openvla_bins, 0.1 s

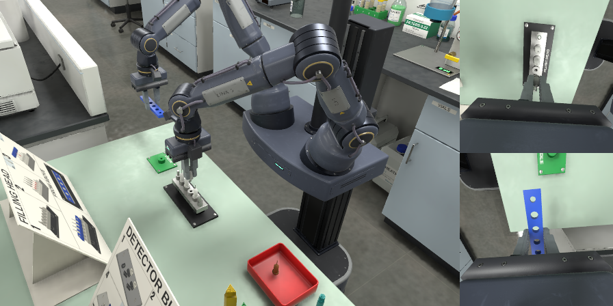R -267 -167 1269, -2 79 61, -83 32 -45, 25. L -108 55 1004, -2 79 61, 83 -32 45, 11. Base. Camera 778, 2 -79 -61

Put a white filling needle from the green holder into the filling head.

128 128 128 128 128 128 1 128 131 130 128 128 128 0 128 128 128
